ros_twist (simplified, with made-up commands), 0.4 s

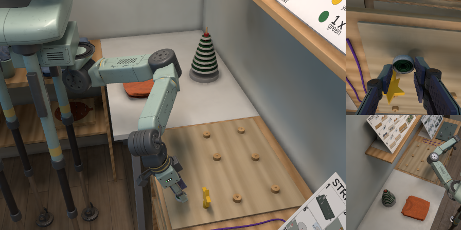R 549 -491 874, 40 8 -91, -20 98 -1, 34. Base. Camera 450 -1233 1728, 8 80 -60, 99 -10 0

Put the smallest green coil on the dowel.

twist: {linear: {x: 0.050, y: 0.206, z: 0.092}, angular: {x: 0.00, y: 0.00, z: 0.00}}
gripper: {position: 0.024}
cmd_vel: {linear: {x: 0.000, y: 0.000}, angular: {z: 0.000}}
